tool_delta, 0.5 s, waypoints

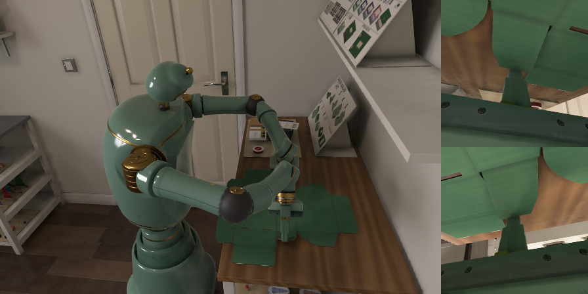R 157 800 746, -7 86 -50, 99 0 -15, 0. L 215 801 1105, 9 86 50, -99 1 16, 0. Base. Camera 845, -4 51 86, 100 7 0

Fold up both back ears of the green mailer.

R503502531501552500500 L503497531500552501500 B500500500
